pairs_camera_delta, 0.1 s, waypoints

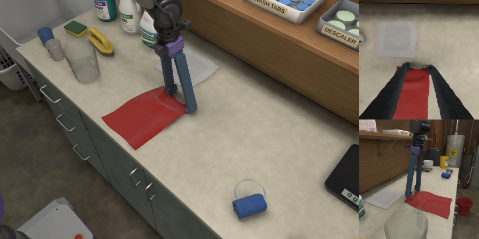R 5 -84 1136, 12 53 84, 62 61 -48, 91. Camera 882, -1 -60 -80

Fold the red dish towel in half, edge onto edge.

position x=+0 y=+3 z=+3 rotation rx=-0.5 ry=+0.4 rz=-0.4 grip=-1
